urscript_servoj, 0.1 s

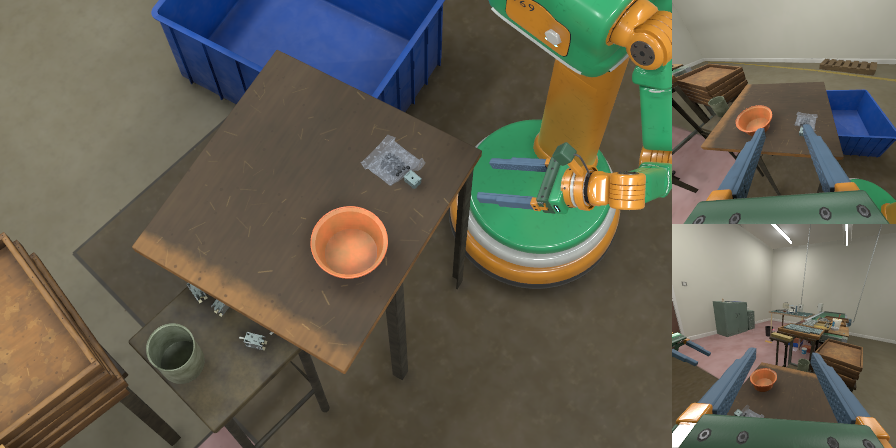R joints -12 39 84 136 -66 83 -11, 298 -269 376, 88 47 -7, 47 -88 -2, 80. L joints 13 29 18 121 -91 94 -39, 365 116 214, 36 -82 -44, -92 -39 -3, 55. Torso joints 698. Camera 969 533 1699, -23 -34 -91, -71 70 -8
servoj([-0.2028, 0.6740, 1.4702, 2.3796, -1.1432, 1.4431, -0.1839]) # right
rq_move(0) # right
servoj([0.2237, 0.5003, 0.3181, 2.1107, -1.5911, 1.6490, -0.6814]) # left
rq_move(79) # left
set_torso([0.698])

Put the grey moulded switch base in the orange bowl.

servoj([-0.2021, 0.6749, 1.4688, 2.3773, -1.1423, 1.4428, -0.1855]) # right
servoj([0.3101, 0.4594, 0.0610, 2.0266, -1.7525, 1.6449, -0.7468]) # left
rq_move(114) # left
